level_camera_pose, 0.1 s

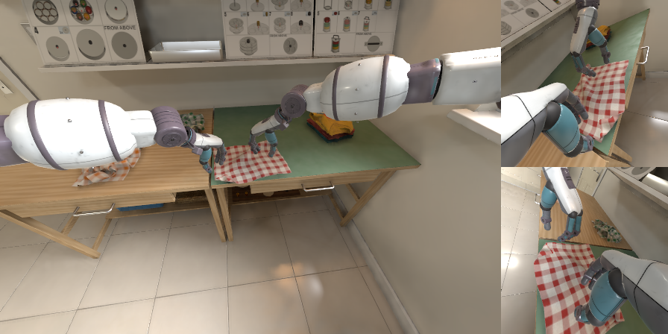R 55 465 545, 8 100 -6, -85 10 51, 47, tips 21 24 153, 30 92 155, 6 92 154. L -143 470 471, -1 100 -2, -55 -2 -84, 38, tips 21 -29 153, 30 -87 155, 6 -87 154. Base. Head -9 46. Camera 1324, 0 72 70, 100 0 0
R514616386508600494415510551047t500500500i500500500m500500500 L464618368499600498445498416038t500500500i500500500m500500500 B500500500 E500500

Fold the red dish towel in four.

Ri500499500m500499500 L466617372500600500437500422042t501502500i500498500m500498500 E499500
